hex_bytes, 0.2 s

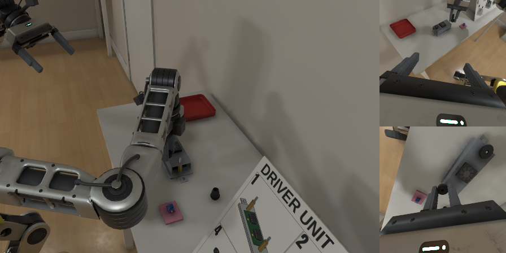R -45 562 647, 1 100 0, 38 -1 93, 24. L -373 401 857, 70 63 -33, -46 5 -88, 110. Camera 1450, 1 59 81, 100 -2 0

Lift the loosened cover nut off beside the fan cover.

8DA71E8D77F980A9B5FFF800800800800800800000
